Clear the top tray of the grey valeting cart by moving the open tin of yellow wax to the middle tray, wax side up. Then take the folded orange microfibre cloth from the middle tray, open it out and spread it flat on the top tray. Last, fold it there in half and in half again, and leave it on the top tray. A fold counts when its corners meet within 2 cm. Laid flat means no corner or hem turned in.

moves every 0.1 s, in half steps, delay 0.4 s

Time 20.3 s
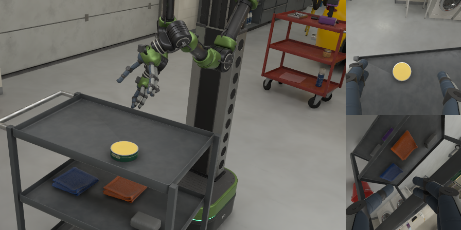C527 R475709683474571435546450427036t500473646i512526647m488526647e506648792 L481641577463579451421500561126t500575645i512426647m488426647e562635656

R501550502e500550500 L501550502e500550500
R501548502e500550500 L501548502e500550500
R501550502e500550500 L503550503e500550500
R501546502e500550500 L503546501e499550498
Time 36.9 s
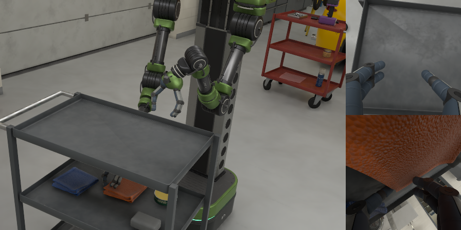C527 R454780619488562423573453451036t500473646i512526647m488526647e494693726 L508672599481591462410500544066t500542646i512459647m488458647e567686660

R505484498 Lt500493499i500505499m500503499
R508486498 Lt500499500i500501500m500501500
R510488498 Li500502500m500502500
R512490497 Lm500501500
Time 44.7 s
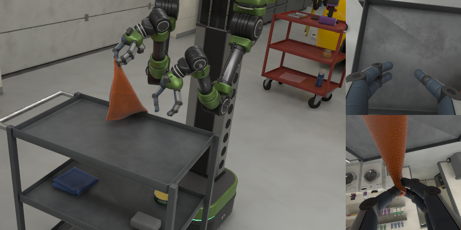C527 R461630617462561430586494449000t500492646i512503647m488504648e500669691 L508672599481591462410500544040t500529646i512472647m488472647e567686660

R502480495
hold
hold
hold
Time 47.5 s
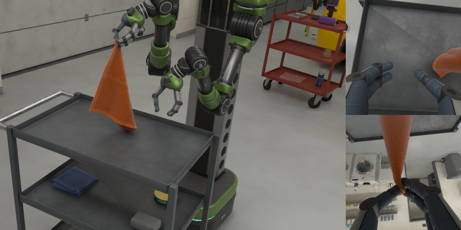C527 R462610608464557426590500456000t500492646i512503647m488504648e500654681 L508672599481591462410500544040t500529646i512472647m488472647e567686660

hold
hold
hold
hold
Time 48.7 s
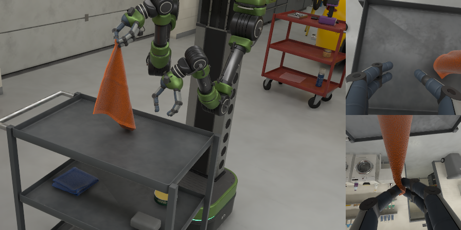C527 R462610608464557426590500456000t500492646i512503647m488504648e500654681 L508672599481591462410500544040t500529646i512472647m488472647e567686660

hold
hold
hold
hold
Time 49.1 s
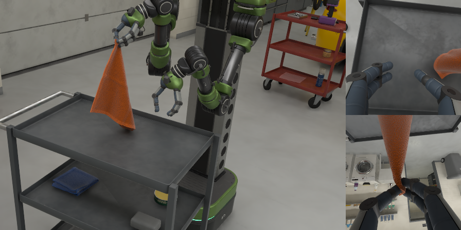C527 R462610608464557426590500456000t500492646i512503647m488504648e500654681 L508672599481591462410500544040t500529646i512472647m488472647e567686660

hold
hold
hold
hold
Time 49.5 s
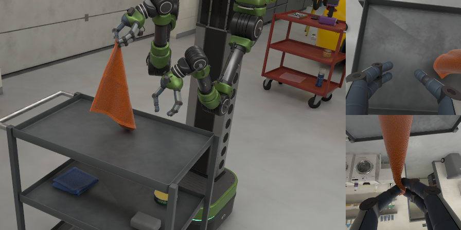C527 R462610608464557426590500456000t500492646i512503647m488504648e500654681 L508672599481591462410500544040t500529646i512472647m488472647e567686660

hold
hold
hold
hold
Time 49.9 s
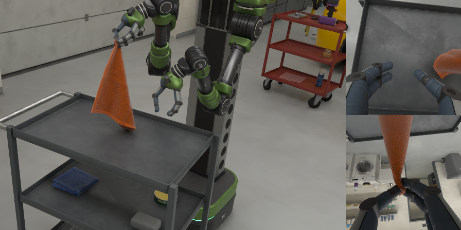C527 R462610608464557426590500456000t500492646i512503647m488504648e500654681 L508672599481591462410500544040t500529646i512472647m488472647e567686660

R496490506500490500500 L497494503496504502500
R492480510500482500500 L495492502492510506500
R486470517500470500500 L493488503484518509500
R483466521500462500500 L491488504482524513500
R481470522498456501500 L485488507482528517500
R481480522497456499500 L479490507485528520500
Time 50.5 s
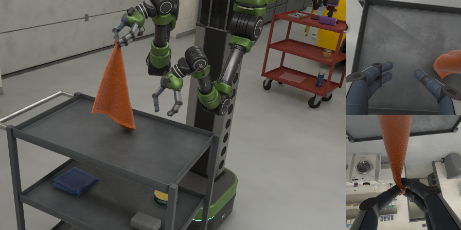C527 R462610608465557426591500458000t500492646i512503647m488504648e500654681 L508672599481590462411500545040t500529646i512472647m488472647e567686660

R482488519497456499500 L475492507486528522500
R482494519497454499500 L475494507487528524500
R482494519497454499500 L475494507487530524500
R483496521497454499500 L475494507487530524500
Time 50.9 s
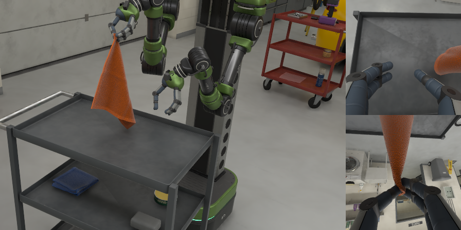C527 R460605610481558420597500477000t500492646i512503647m488504648e492653681 L506670599469584456417499556040t500529646i512472647m488472647e569688661

R482496519499456498500 L475496507487530524500
R484496518499454498500t500526485 L475496507487528524500
R483494516497454499500 L472496506487528526500
R484496518497454499500 L472496506487528526500
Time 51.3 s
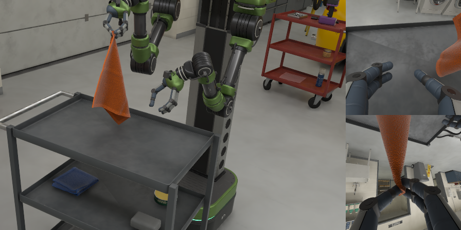C527 R458603613504556418600500505000t500492646i512503647m488504648e480654684 L501669600450575457429493570040t500529646i512472647m488472647e573690663

R484496518497454499500 L474496505488530523500
R484496518497456499500 L474494505488530523500
R483494516497456499500 L474494505487530524500
R483494516497456499500 L474496505487528526500
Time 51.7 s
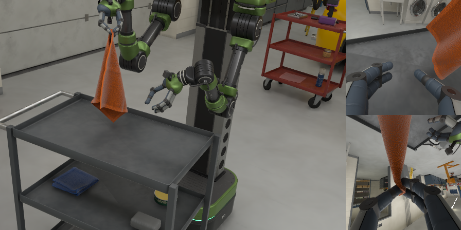C527 R455603616527556422595499532000t500492646i512503647m488504648e468653689 L496668601432563462444490582040t500529646i512472647m488472647e575691665

R485494516499454498500 L474496505487528524500
R485496516499454498500 L474496505487528524500
R485496516497454499500 L472496506487528524500
R485496516497456499500 L474496505487528524500
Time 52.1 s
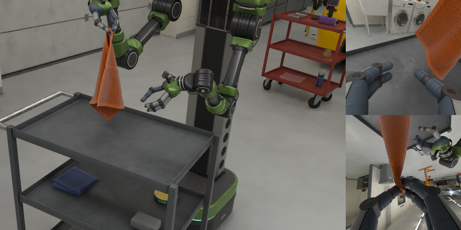C527 R452603619548555431582499557000t500492645i512503647m488504648e458652693 L491667602418550472462489592040t500529646i512472647m488472647e576691664

R485496516497456499500 L474496505488530523500
R487494515497458499500 L474496505488528523500
R488496512497464499500 L477496504491524519500
R492496510497474499500 L485496505493518514500
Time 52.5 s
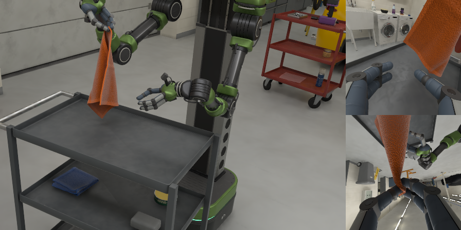C527 R450602622565554447563499577000t500492645i512503647m488504648e450648696 L486666603408535483480493598040t500529646i512472647m488472647e575690662

R497496508500484500500 L491496504495510509500
hold
R502498504500498500500
hold
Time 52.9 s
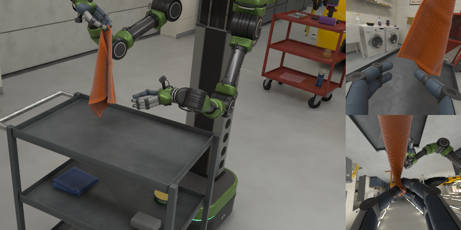C527 R447601624577553465541500591000t500492645i512503647m488504648e445642697 L480666604402521498497498600040t500529646i512472647m488472647e573688658

hold
hold
R503498501
R504498500
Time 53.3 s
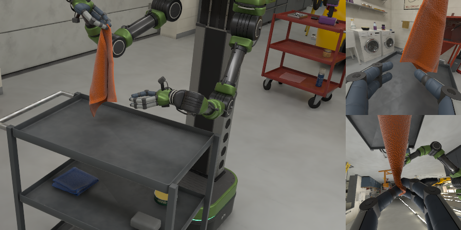C527 R447601625580553470535500594000t500492645i512503647m488504648e444640697 L479665604401517502502500600040t500529646i512472647m488472647e572687657

R505498498
hold
hold
hold
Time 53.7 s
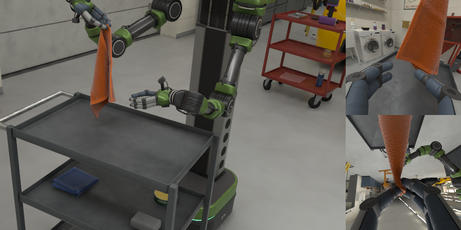C527 R447601625580553470535500594000t500492645i512503647m488504648e444640697 L479665604401517502502500600040t500529646i512472647m488472647e572687657

hold
hold
hold
hold
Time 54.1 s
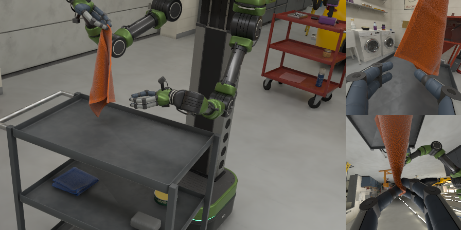C527 R447601625580553470535500594000t500492645i512503647m488504648e444640697 L479665604401517502502500600040t500529646i512472647m488472647e572687657

hold
hold
hold
hold
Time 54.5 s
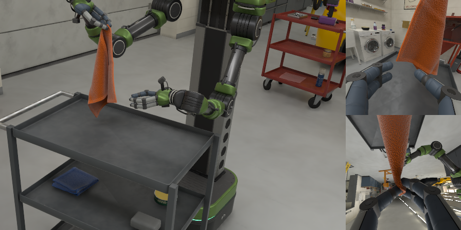C527 R447601625580553470535500594000t500492645i512503647m488504648e444640697 L479665604401517502502500600040t500529646i512472647m488472647e572687657

hold
hold
hold
hold
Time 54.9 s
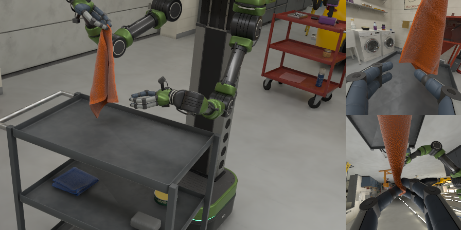C527 R447601625580553470535500594000t500492645i512503647m488504648e444640697 L479665604401517502502500600040t500529646i512472647m488472647e572687657

hold
hold
hold
hold
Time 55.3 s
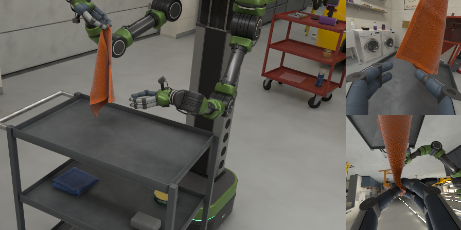C527 R447601625580553470535500594000t500492645i512503647m488504648e444640697 L479665604401517502502500600040t500529646i512472647m488472647e572687657

hold
hold
hold
hold
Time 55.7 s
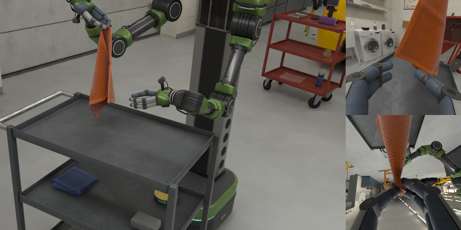C527 R447601625580553470535500594000t500492645i512503647m488504648e444640697 L479665604401517502502500600040t500529646i512472647m488472647e572687657

hold
hold
L500498500500502500500
L488500492500508504500
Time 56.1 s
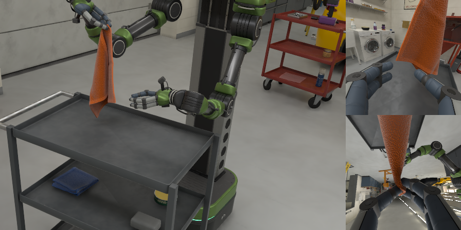C527 R447601625580553470535500594000t500492645i512503647m488504648e444640697 L479665604401517502502500600040t500529646i512472647m488472647e572687657

L472500482502518508500
L453502469502528514500
L441500463502534519500
L441500472501532517500
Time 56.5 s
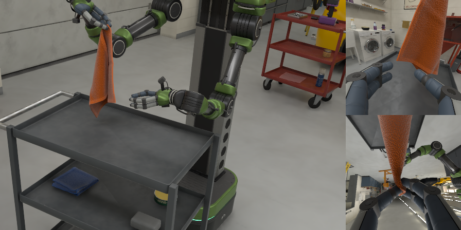C527 R447601625580553470535500594000t500492645i512503647m488504648e444640697 L479665604401517502502500600040t500529646i512472647m488472647e572687657

L447498489501524513500
L457498511501514506500
L466498527
L471498533
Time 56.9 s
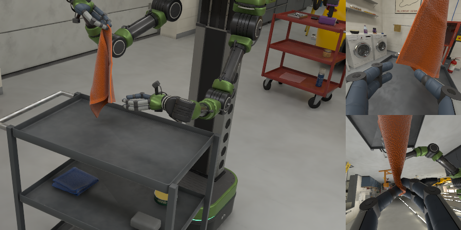C527 R447601625580553470535500594000t500492645i512503647m488504648e444640697 L472666600402509517517499599040t500529646i512472647m488472647e565678647

L475498531
L485498520
hold
hold
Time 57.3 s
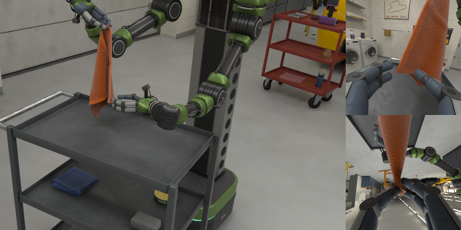C527 R447601625580553470535500594000t500492645i512503647m488504648e444640697 L463665600404503528528500596040t500529646i512472647m488472647e558669641

hold
R503498503
Lt500494500i500505500m500505500
L501498502
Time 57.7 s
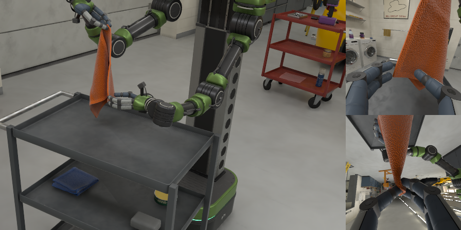C527 R447601625580553470535500594000t500492645i512503647m488504648e444640697 L460665604404504528528500596040t500529646i512472647m488472647e557671643

Lt500494500i500505500m500505500
Lt500494500i500505500m500505500
Lt500494500i500505500m500505500
Lt500494500i500505500m500505500
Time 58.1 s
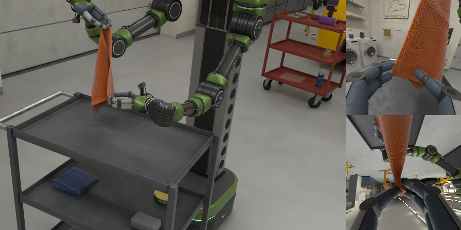C527 R447601625580553470535500594000t500492645i512503647m488504648e444640697 L460665604404504528528500596039t500528646i512473647m488472647e557671644

Lt500494500i500505500m500505500
Lt500494500i500505500m500505500
Lt500494500i500505500m500505500
Lt500494500i500505500m500505500
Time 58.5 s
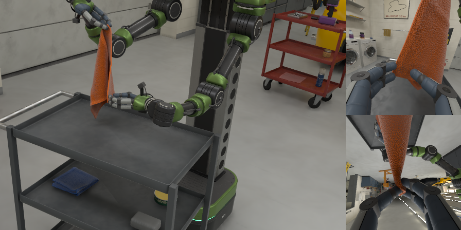C527 R447601625580553470535500594000t500492645i512503647m488504648e444640697 L460665604404504528528500596024t500520646i512479647m488479647e557671643

Lt500494500i500505500m500505500
Lt500494500i500505500m500505500
Li500505500m500505500
Li500505500m500505500
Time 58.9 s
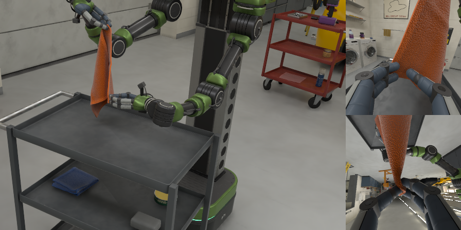C527 R447601625580553470535500594000t500492645i512503647m488504648e444640697 L460665604404504528528500596011t500513646i512485647m488484647e557671643

Li500505500m500506500
Lt500495498i500503499m500503499
Lt500488494i500509496m500508496
Lt500485492i500511494m500510494
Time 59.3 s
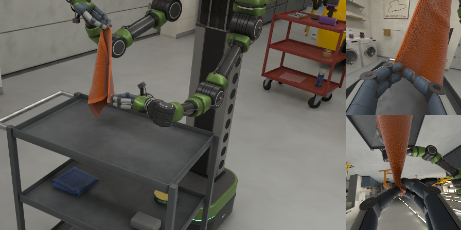C527 R447601625580553470535500594000t500492645i512503647m488504648e444640697 L460665604404504528528500596000t500506646i512491647m488490647e557671643

Lt500486491i500512494m500511494
Lt500491495i500508496m500507497
Lt500498499i500503499m500502499
Lt500502501i500499500m500499501
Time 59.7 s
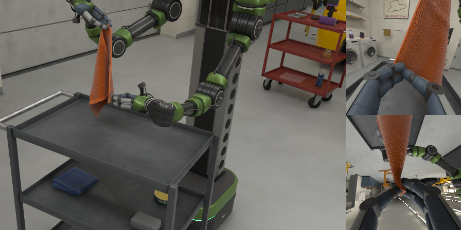C527 R447601625580553470535500594000t500492645i512503647m488504648e444640697 L460665604404504528528500596000t500503645i512495646m488495646e557671643

hold
hold
Li500501500
hold
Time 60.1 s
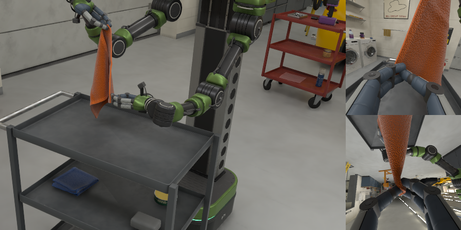C527 R447601625580553470535500594000t500492645i512503647m488504648e444640697 L460665604404504528528500596000t500502644i512496646m488495645e557671643

hold
Lt500499500
Li500502499m500501499
hold
hold
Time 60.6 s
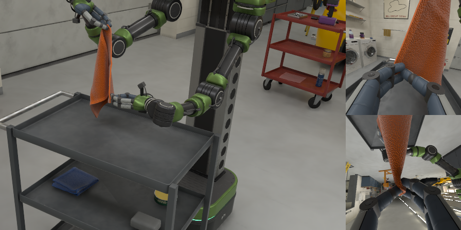C527 R447601625580553470535500594000t500492645i512503647m488504648e444640697 L460665604404504528528500596000t500503644i512494646m488494646e557671643

L516498497501498502500t500500499i500500499m500499500
L530498493501496502500t500509501i500492501m500492501
R500498500500496500500 L543498489500494500500t500518501i500481501m500484501
R499498498500492500500 L545496488500494500500t500524501i500478501m500478501
R495498494500486500500 L547496487500494500500t500520500i500482500m500482500
R490498492500480500500 L545494488500494500500
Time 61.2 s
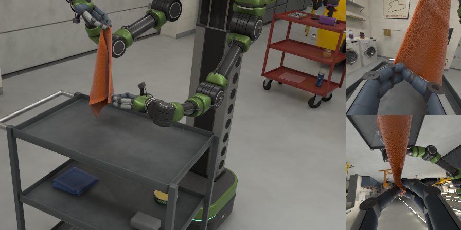C527 R447601625580553470535500594000t500492645i512503647m488504648e444640697 L460665604404503527527500596000t500503644i512495646m488494646e557671644

R485498487501474502500 L545496488
R484498483500468500500 L539496489500496500500
R483498482500466500500 L527498492
R483498482498466501500
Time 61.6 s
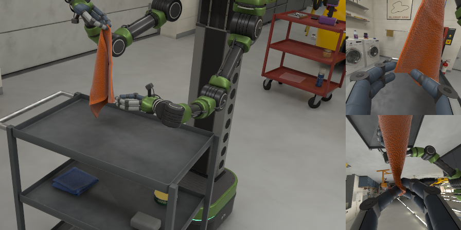C527 R447601624581552474531500595000t500492645i512503647m488504648e444639697 L467665601403503524524500597034t500525646i512475647m488475647e562675645

R484498485498468501500
R488498488498472501500
R492498493500480500500
R496498495501486502500
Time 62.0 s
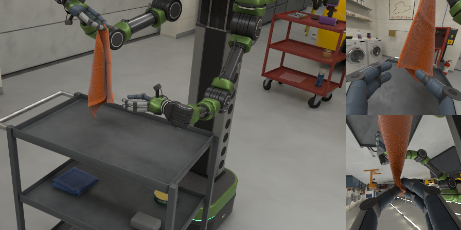C527 R444601621584552489513500599000t500492645i512503647m488504648e442629694 L474665599402504521521500598044t500531645i512470647m488470647e566677645

hold
hold
R502498504498500501500
hold
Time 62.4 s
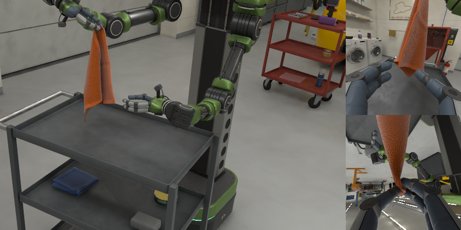C527 R441601619585552504495500600000t500492645i512503647m488504648e442615691 L475665599402504521521500598044t500531645i512470647m488470647e566677645

hold
hold
hold
hold
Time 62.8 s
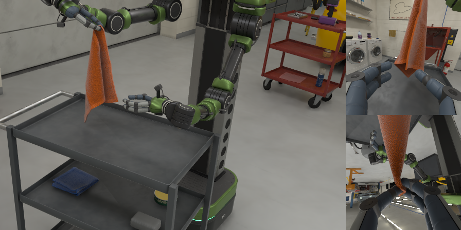C527 R440601618585553507492500600000t500492645i512503647m488504648e442612691 L475665599402503521521500598044t500531645i512470647m488470647e566677645

R502498505
hold
hold
hold
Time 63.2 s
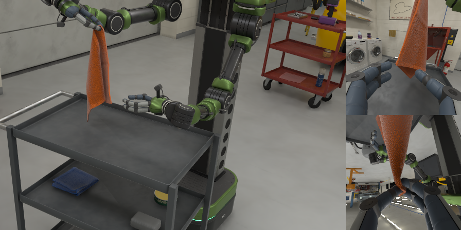C527 R440601619585553506492500600000t500492645i512503647m488504648e442612691 L475665599402504521521500598044t500531645i512470647m488470647e566677645

hold
hold
hold
hold
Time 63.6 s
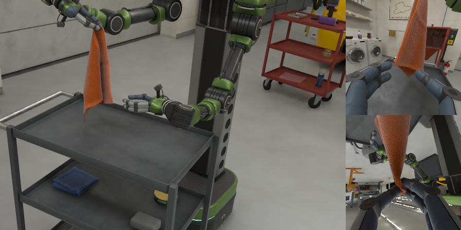C527 R440601619585553506492500600000t500492645i512503647m488504648e442612691 L475665599402504521521500598044t500531645i512470647m488470647e566677645

hold
hold
hold
hold
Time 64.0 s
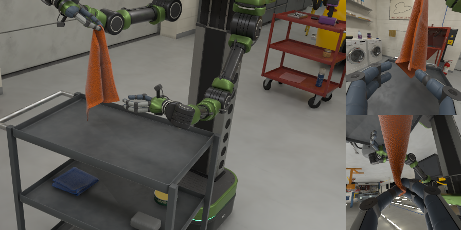C527 R440601619585553506492500600000t500492645i512503647m488504648e442612691 L475665599402504521521500598044t500531645i512470647m488470647e566677645

hold
hold
hold
hold
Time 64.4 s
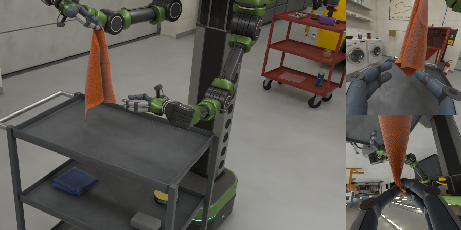C527 R440601619585553506492500600000t500492645i512503647m488504648e442612691 L475665599402504521521500598044t500531645i512470647m488470647e566677645

hold
hold
hold
hold
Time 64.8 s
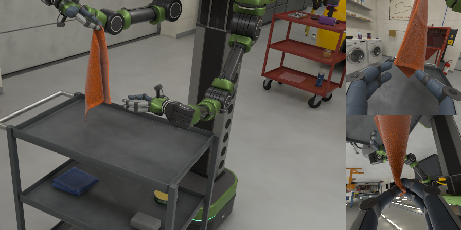C527 R440601619585553506492500600000t500492645i512503647m488504648e442612691 L475665599402504521521500598044t500531645i512470647m488470647e566677645

hold
hold
hold
hold
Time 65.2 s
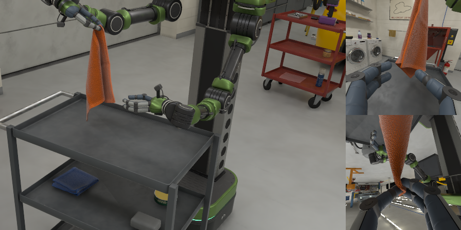C527 R440601619585553506492500600000t500492645i512503647m488504648e442612691 L475665599402504521521500598044t500531645i512470647m488470647e566677645

hold
hold
hold
hold
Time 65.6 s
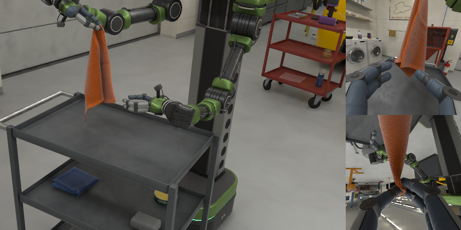C527 R440601619585553506492500600000t500492645i512503647m488504648e442612691 L475665599402504521521500598044t500531645i512470647m488470647e566677645

hold
hold
hold
hold
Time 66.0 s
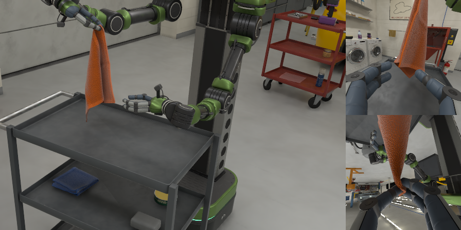C527 R440601619585553506492500600000t500492645i512503647m488504648e442612691 L475665599402504521521500598044t500531645i512470647m488470647e566677645

hold
hold
hold
hold
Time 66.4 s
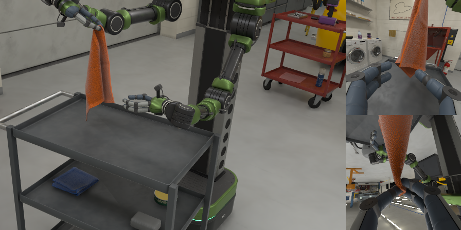C527 R440601619585553506492500600000t500492645i512503647m488504648e442612691 L475665599402504521521500598044t500531645i512470647m488470647e566677645

hold
hold
hold
hold
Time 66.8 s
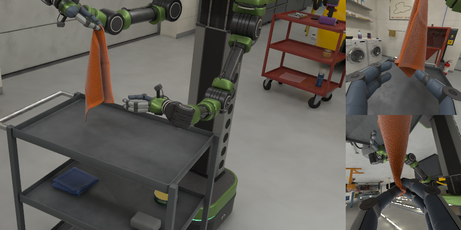C527 R440601619585553506492500600000t500492645i512503647m488504648e442612691 L475665599402504521521500598044t500531645i512470647m488470647e566677645

hold
hold
hold
hold
